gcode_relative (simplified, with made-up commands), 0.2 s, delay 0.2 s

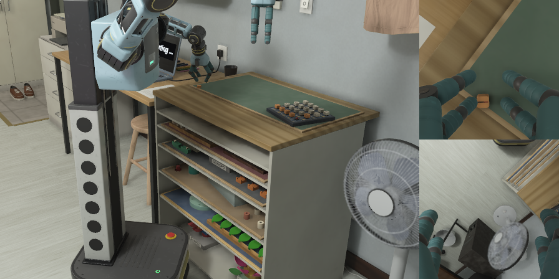R 492 -240 397, 0 0 -100, 0 100 0, 112, tips 19 -66 131, 19 66 131, -19 66 131, -19 -66 131. L 213 529 55, 6 35 -93, 99 -16 1, 28, tips 19 22 131, 19 -22 131, -19 -22 131, -19 22 131. Base. Camera 524 -1575 636, -12 91 -39, 99 13 1

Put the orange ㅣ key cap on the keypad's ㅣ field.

T2 G91 G1 X0.6 Y0.2 Z-4.2 A0.0 B0.0 C0.0 S27.9
